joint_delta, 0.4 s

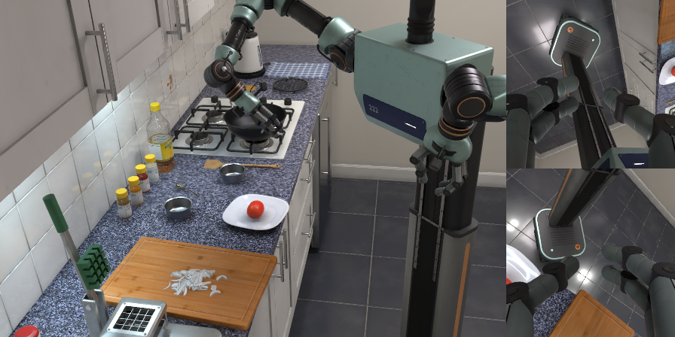R joints -25 125 117 -28 72 99, 307 -295 360, -46 48 -75, 15 87 47, 20, tips 0 -20 146, 12 18 147, -12 18 147. L joints 17 107 125 -48 89 -33, 326 320 481, -10 -31 -94, 40 -88 25, 23, tips 0 21 146, 12 -19 147, -12 -19 147. Torso joints 928. Camera 1169 1032 1115, -44 -75 -48, -84 53 -6

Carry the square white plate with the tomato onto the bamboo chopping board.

R500498500498501501501t500500500i500500500m500500500 L482357485437534642500t500501500i500501500m500501500
